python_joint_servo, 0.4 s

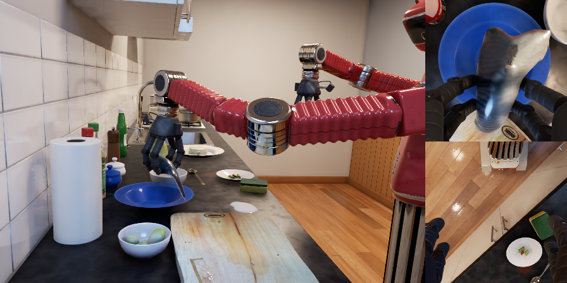R joints 104 30 -82 104 104 -101 -14, 449 -91 250, 0 0 -100, 0 100 0, 126, tips 18 -74 147, 18 74 147, -18 74 147, -18 -74 147. L joints 77 41 -52 57 -117 101 -84, 646 440 131, 9 2 -100, -4 -100 -2, 46, tips 18 32 147, 18 -31 147, -18 -31 147, -18 24 148. Torso joints 486. Camera -49 1118 382, 60 -78 -18, -79 -61 4
right.servo_j([1.823, 0.527, -1.430, 1.818, 1.816, -1.761, -0.244])
right.gripper.move(0.126)
right.move_thumb(0.018, -0.074, 0.147)
right.move_index(0.018, 0.074, 0.147)
right.move_middle(-0.018, 0.074, 0.147)
right.move_ring(-0.018, -0.074, 0.147)
left.servo_j([1.342, 0.716, -0.910, 1.000, -2.049, 1.771, -1.470])
left.gripper.move(0.046)
left.move_thumb(0.018, 0.032, 0.147)
left.move_index(0.018, -0.031, 0.147)
left.move_middle(-0.018, -0.031, 0.147)
left.move_ring(-0.018, 0.024, 0.148)
torso.move(0.486)

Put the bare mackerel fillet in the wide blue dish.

right.servo_j([1.814, 0.630, -1.413, 1.879, 1.822, -1.784, -0.283])
left.servo_j([1.348, 0.583, -0.948, 0.720, -2.107, 1.605, -1.497])
left.gripper.move(0.032)
left.move_thumb(0.018, 0.029, 0.146)
left.move_index(0.018, -0.027, 0.146)
left.move_middle(-0.018, -0.027, 0.147)
left.move_ring(-0.018, 0.020, 0.146)
